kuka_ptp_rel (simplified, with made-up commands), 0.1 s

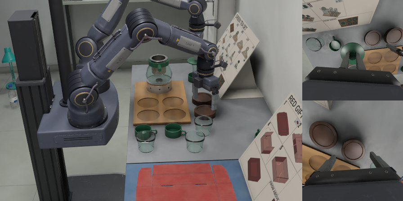R joints -9 43 5 83 -27 62 -3, 535 -127 63, 0 0 -100, 50 -87 0, 108. L joints -14 38 8 73 -24 77 13, 537 102 168, 0 0 -100, -26 -97 0, 20. Torso joints 442. Base. Camera 265 -1587 871, 3 88 -48, 100 -6 -3

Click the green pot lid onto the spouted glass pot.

L: PTP_REL {A1 -0.66, A2 -4.04, A3 0.35, A4 4.51, A5 0.51, A6 -0.09, A7 1.23}
L: GRIP(10.2)
